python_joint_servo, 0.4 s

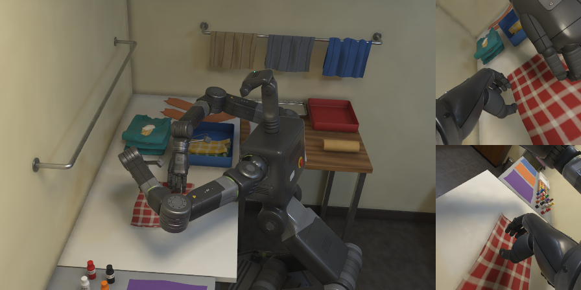R joints 107 -5 -88 90 111 -57 -22, 317 222 95, 0 0 -100, -39 92 0, 39, tips 15 20 124, 21 74 125, 4 74 125, -13 75 122, -28 77 109. L joints 115 73 -98 106 118 -65 -38, 460 286 95, 0 0 -100, -39 92 0, 40, tips 15 -19 124, 21 -74 125, 4 -74 125, -13 -75 121, -27 -76 109. Torso joints 183. Base. Camera -393 1483 1246, 34 -76 -55, -90 -44 4
right.servo_j([1.875, -0.092, -1.533, 1.563, 1.937, -0.986, -0.382])
right.gripper.move(0.039)
right.move_thumb(0.015, 0.020, 0.124)
right.move_index(0.021, 0.074, 0.125)
right.move_middle(0.004, 0.074, 0.125)
right.move_ring(-0.013, 0.075, 0.122)
right.move_little(-0.028, 0.077, 0.109)
left.servo_j([2.007, 1.276, -1.717, 1.845, 2.062, -1.135, -0.669])
left.gripper.move(0.040)
left.move_thumb(0.015, -0.019, 0.124)
left.move_index(0.021, -0.074, 0.125)
left.move_middle(0.004, -0.074, 0.125)
left.move_ring(-0.013, -0.075, 0.121)
left.move_little(-0.027, -0.076, 0.109)
torso.move(0.183)
base.move(0.000, 0.000, 0.000)

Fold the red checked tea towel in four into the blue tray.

right.servo_j([1.750, -0.101, -1.626, 1.557, 1.843, -0.912, -0.433])
right.gripper.move(0.040)
right.move_thumb(0.015, 0.019, 0.124)
right.move_little(-0.027, 0.077, 0.109)
left.servo_j([1.878, 1.297, -1.780, 1.879, 1.987, -0.967, -0.717])
left.move_middle(0.004, -0.075, 0.125)
left.move_little(-0.027, -0.077, 0.109)
